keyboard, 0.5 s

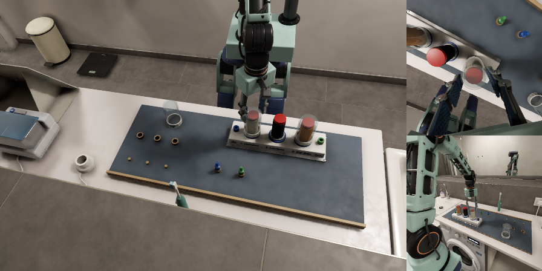R 90 750 618, 0 100 0, -88 0 -48, 56. Base. Camera 914, -8 81 58, 100 9 0

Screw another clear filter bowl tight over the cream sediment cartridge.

> r1 e14 x10
